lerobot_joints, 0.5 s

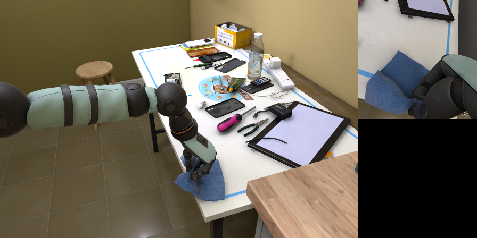R joints -10 -1 86 22 -67 5, 391 35 42, -30 8 -95, 91 -26 -31, 0, tips 14 39 125, 21 50 125, 5 48 126, -11 47 122, -28 48 110. Torso joints 500. Camera 229 -483 586, 20 80 -57, 96 -29 -6
{"j1.pos": -10.5, "j2.pos": -1.0, "j3.pos": 86.1, "j4.pos": 22.1, "j5.pos": -66.6, "j6.pos": 4.6, "grip.pos": 0, "thumb_x.pos": 14.1, "thumb_y.pos": 38.5, "thumb_z.pos": 124.6, "index_x.pos": 20.6, "index_y.pos": 49.8, "index_z.pos": 125.3, "middle_x.pos": 5.0, "middle_y.pos": 48.5, "middle_z.pos": 126.3, "ring_x.pos": -10.8, "ring_y.pos": 47.3, "ring_z.pos": 122.1, "little_x.pos": -28.3, "little_y.pos": 48.4, "little_z.pos": 109.5, "t1.pos": 499.7}

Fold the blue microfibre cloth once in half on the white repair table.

{"j1.pos": -3.9, "j2.pos": 8.3, "j3.pos": 76.6, "j4.pos": 11.2, "j5.pos": -76.7, "j6.pos": 8.1, "grip.pos": 0, "thumb_x.pos": 16.7, "thumb_y.pos": 55.6, "thumb_z.pos": 118.4, "index_x.pos": 19.6, "index_y.pos": 40.6, "index_z.pos": 121.3, "middle_x.pos": 5.0, "middle_y.pos": 42.6, "middle_z.pos": 123.2, "ring_x.pos": -10.3, "ring_y.pos": 47.3, "ring_z.pos": 122.1, "little_x.pos": -28.8, "little_y.pos": 48.3, "little_z.pos": 109.5, "t1.pos": 499.7}
